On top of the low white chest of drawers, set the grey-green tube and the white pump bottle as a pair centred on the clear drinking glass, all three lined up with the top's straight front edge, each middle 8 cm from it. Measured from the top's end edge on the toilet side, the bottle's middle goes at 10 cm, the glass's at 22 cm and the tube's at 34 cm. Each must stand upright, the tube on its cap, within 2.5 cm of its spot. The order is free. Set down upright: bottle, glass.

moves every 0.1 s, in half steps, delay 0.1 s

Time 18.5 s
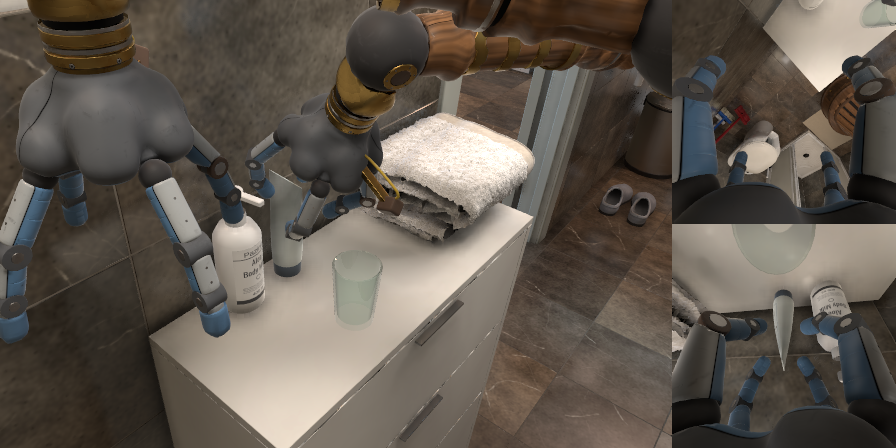C535 R487606415467587537406465498070t500455678i544500678m500545678r455500678e612542416 L455579349500600500566500575195t500610679i610500679m500390679r390500679e558520336

R485546515t500511497i485500495m500484495r515500495
R489532511t500502501i500500501m500500501r501500501
R494522508t500500501i499500501m500499501r501500501
R496512502t500496502i507500503m500508503r493500503
hold
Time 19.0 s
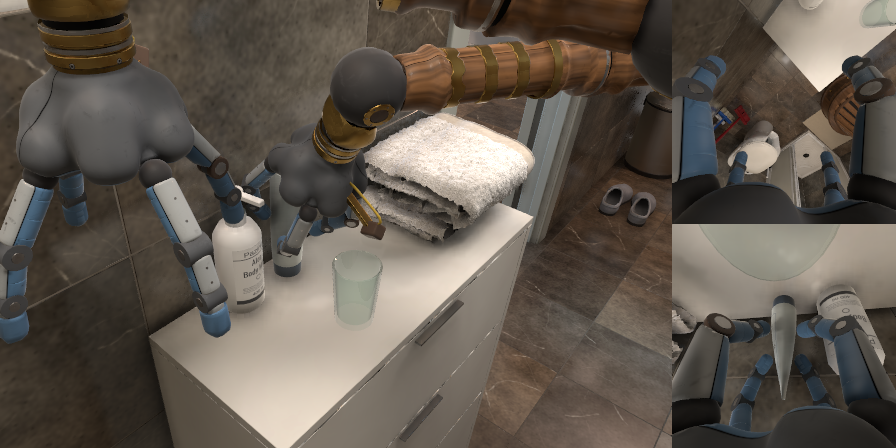C535 R484616419467587537406465498058t500460678i538500678m500538678r461500677e610548414 L455579349500600500566500575195t500610679i610500679m500390679r390500679e558520336

hold
hold
R500496498t500502500i498500500m500498500r502500500
R498496500t500504500i496500500m500495500r504500500
R498496500t500504500i496500500
R498496498t500504500i496500500m500495500r504500500
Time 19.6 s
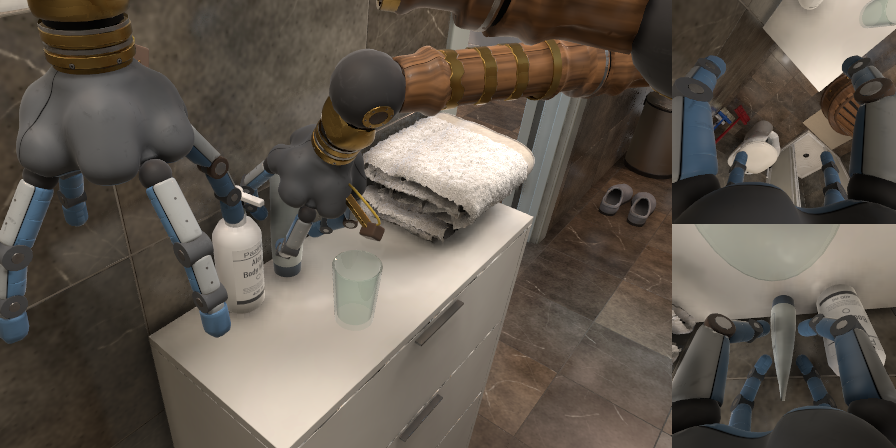C535 R483616419467587537406465498060t500460679i540500679m500540679r460500678e609549414 L455579349500600500566500575195t500610679i610500679m500390679r390500679e558520336

R498494498t500504500i496500500m500495500r504500500
Rt500504500i496500500m500495500r504500500
R498496500t500504500i496500500m500495500r504500500
Rt500504500i496500500m500495500r504500500
Rt500504500i496500500m500495500r504500500
